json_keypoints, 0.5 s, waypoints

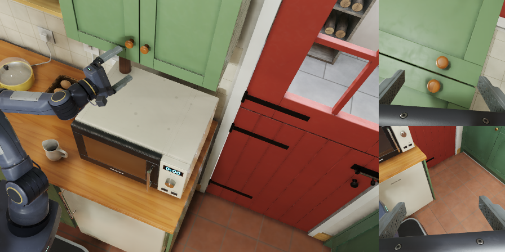R 370 -281 1355, 41 65 -64, 85 -53 1, 110. L 272 564 1511, 40 91 11, 26 0 -97, 110. Camera 649 -112 2327, -10 55 -83, 93 35 12
{"right": {"points": [321.0, -359.3, 1431.3, 315.0, -246.7, 1354.6, 425.5, -315.2, 1355.5]}, "left": {"points": [223.5, 454.8, 1498.3, 288.7, 563.9, 1448.6, 255.0, 563.7, 1574.2]}}

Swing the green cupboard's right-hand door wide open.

{"right": {"points": [321.3, -359.3, 1431.1, 315.3, -246.6, 1354.3, 425.8, -315.1, 1355.3]}, "left": {"points": [248.9, 506.5, 1505.7, 309.6, 615.2, 1475.4, 285.8, 615.4, 1562.2]}}
